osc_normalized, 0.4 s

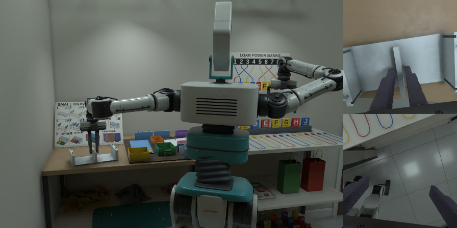R 420 -300 1138, 0 0 -100, 0 -100 0, 128. L 85 664 918, 0 0 -100, 64 -77 0, 22. Base. Camera -1282 -139 1416, 95 26 -19, 26 -96 1

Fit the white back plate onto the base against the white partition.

[0.000, 0.000, 0.000, 0.000, 0.000, 0.000, -1.00, 0.113, -0.172, 0.269, 0.005, -0.005, -0.157, 0.83, 0.000, 0.000, 0.000]
